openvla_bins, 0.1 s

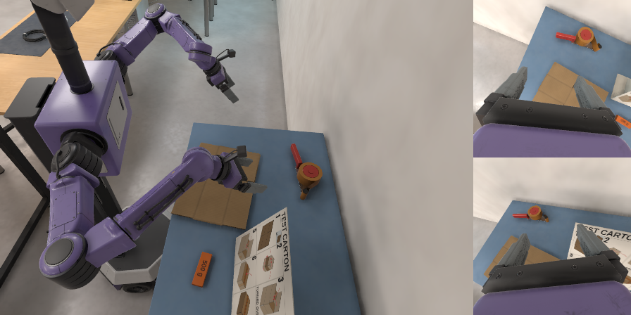R 53 53 845, 72 18 67, 37 72 -59, 94. L -17 -268 1134, 53 48 70, 15 75 -64, 94. Base. Camera 1054, 6 -65 -76

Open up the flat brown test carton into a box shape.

119 132 145 139 119 136 255 117 139 132 135 133 152 255 128 128 128
